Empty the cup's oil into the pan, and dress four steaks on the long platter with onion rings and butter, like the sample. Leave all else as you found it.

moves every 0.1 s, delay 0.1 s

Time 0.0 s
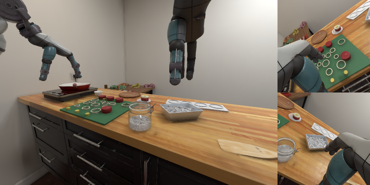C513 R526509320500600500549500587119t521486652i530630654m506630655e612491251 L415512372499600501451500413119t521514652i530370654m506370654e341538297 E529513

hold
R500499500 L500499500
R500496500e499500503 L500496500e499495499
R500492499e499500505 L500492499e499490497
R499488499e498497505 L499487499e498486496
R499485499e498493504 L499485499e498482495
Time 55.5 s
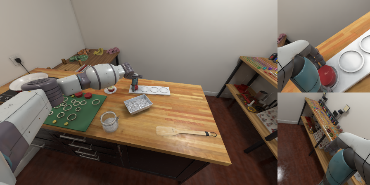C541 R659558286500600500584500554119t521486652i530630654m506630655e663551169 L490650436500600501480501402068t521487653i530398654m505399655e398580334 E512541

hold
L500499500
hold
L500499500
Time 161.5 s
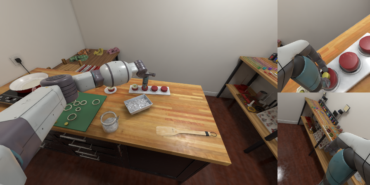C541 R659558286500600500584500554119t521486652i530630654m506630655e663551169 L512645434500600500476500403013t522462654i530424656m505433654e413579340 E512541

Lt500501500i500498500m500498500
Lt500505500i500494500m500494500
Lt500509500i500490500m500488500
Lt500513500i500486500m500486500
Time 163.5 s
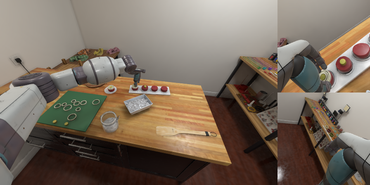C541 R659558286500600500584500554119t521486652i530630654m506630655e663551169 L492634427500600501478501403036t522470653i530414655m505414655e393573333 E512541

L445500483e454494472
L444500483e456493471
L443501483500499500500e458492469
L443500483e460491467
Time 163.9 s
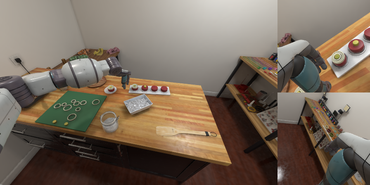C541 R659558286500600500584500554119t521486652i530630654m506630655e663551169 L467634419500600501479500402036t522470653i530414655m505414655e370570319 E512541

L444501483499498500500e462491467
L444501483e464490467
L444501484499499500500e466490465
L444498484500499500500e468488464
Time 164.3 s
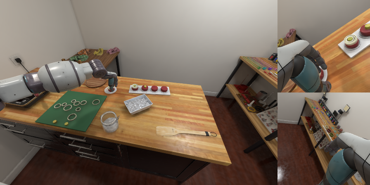C541 R659558286500600499584500554119t521486652i530630654m506630655e663551169 L447635413500600500481500402036t522470653i530414655m505414655e358567308 E512541

L444499483e470487463
L444502482499498500500
L444500484
L444500483
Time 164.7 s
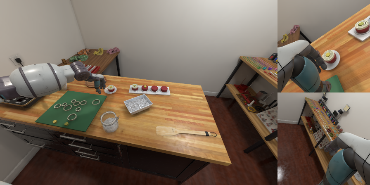C541 R659558286500600500584500554119t521486652i530630654m506630655e663551169 L424635407500600501483501401036t522470653i530414655m505414655e346562294 E512541

L444501483500499500500
L444500483500498500500
L444500483
L444500483
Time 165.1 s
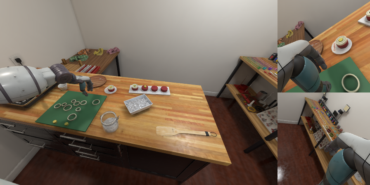C541 R659558286500600500584500554119t521486652i530630654m506630655e663551169 L401635400500600501485501401036t522470653i530414655m505414655e337557278 E512541

L444500483499499500500
L444500483499498500500
L444500483500498500500
L446503484
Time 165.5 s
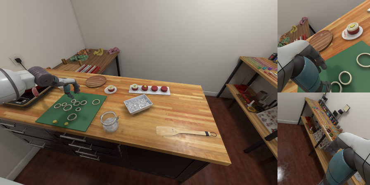C541 R659558286500600500584500554119t521486652i530630654m506630655e663551169 L376635392500600500487500401036t522470653i530414655m505414655e330550262 E512541

L449510484500499500500
L462517488
L479522494
L493519498
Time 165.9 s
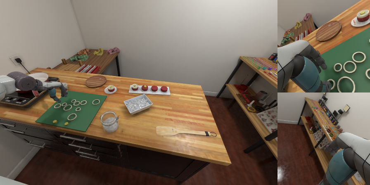C541 R659558286500600500584500554119t521486652i530630654m506630655e663551169 L359638387500600500488500401036t522470653i530414655m505414655e329547256 E512541

L498511500
hold
hold
hold
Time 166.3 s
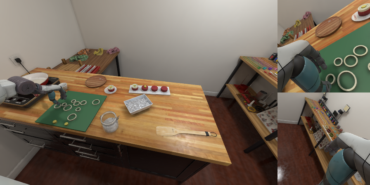C541 R659558286500600500584500554119t521486652i530630654m506630655e663551169 L357643386500600500488500401036t522470653i530414655m505414655e329548256 E512541

hold
L500508501
L500515502
L500520502
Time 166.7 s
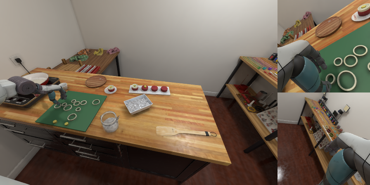C541 R659558286500600500584500554119t521486652i530630654m506630655e663551169 L357644386500600500488500401036t522470653i530414655m505414655e329548257 E512541

L499518502
L499514500
L499510499
hold
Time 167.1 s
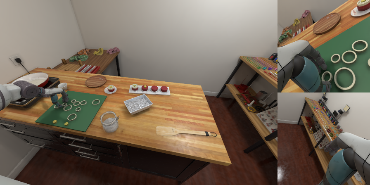C541 R659558286500600500584500554119t521486652i530630654m506630655e663551169 L357651387500600500488500401036t522470653i530414655m505414655e330550259 E512541

hold
hold
hold
Lt500496500i500504500m500504500
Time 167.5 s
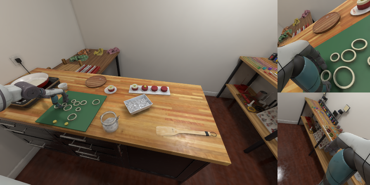C541 R659558286500600500584500554119t521486652i530630654m506630655e663551169 L356652387500600500488500401036t522470653i530414655m505414655e330550260 E512541

Lt500495500i500505500m500506500
Lt500495500i500506500m500506500
Lt500495500i500506500m500506500
Lt500500499i500501500m500506500
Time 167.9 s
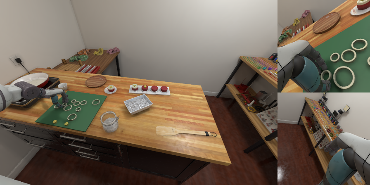C541 R659558286500600500584500554119t521486652i530630654m506630655e663551169 L357652387500600500488500401029t522467654i530417655m505420655e330550260 E512541

L500502500m500506499
Li500500499m500506499
Lt500499500i500502499m500501499
Lt500495500i500505499
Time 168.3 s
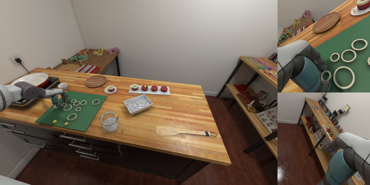C541 R659558286500600500584500554119t521486652i530630654m506630655e663551169 L357652387500600500488500401026t521468653i530418655m505426655e330550260 E512541

hold
hold
L500490500t500496499m500501500
L502478501
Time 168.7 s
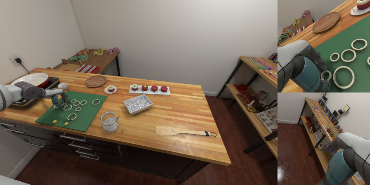C541 R659558286500600500584500554119t521486652i530630654m506630655e663551169 L357652387500600500488500401025t521467653i530419655m505426654e330550260 E512541

L509463504
L519458506499500500500
L534466510498501499500
L547481515498501499500
